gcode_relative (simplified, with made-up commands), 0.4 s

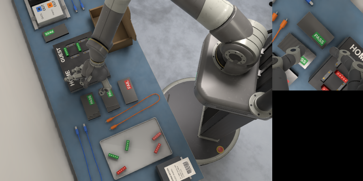R 581 148 103, 11 38 -92, 98 -21 3, 55, tips 0 -40 176, 30 125 157, 0 38 178, -30 125 157. Camera 285 505 1365, 8 -30 -95, -97 -25 0

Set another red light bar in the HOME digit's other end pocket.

G91 G1 X-49.2 Y72.0 Z-1.9 A0.4 B0.1 C16.1 S55.7
